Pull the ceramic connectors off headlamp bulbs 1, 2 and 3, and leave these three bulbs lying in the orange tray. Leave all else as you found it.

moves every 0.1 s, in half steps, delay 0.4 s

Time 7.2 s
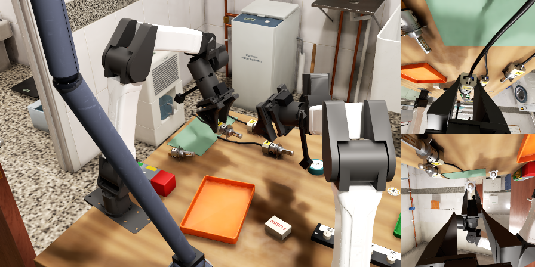C535 R530662489436531570431516430054 L508678510540584463570498571032

R493502511 L512466499
hold
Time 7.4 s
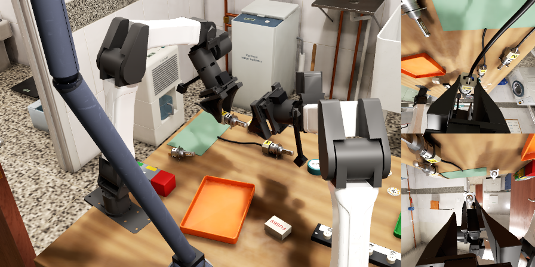C535 R528662491436531570431516429054 L511670508543584467570492571032

L508478501506500494500
R496502506
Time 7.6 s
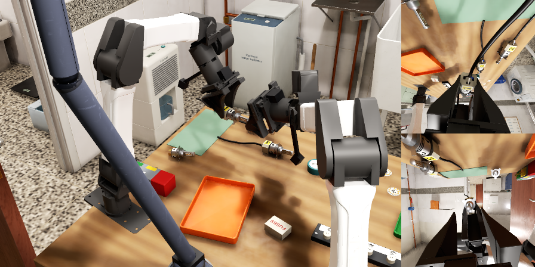C535 R526662493436530570431516430054 L512667507545584470569489572032

L506482502
hold
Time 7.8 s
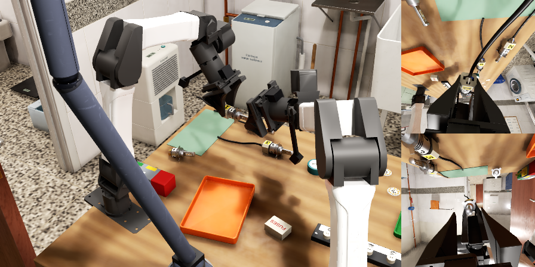C535 R526662493436530570431516430054 L513666507545584471569488572032

R493504509
R476502524498500502500 L504486500
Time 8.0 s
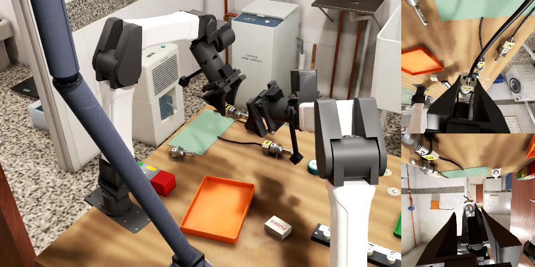C535 R526662493436530570431516430054 L513665507545584471569488572032

R457500541498500504500 L502490498502500498500
R446500552
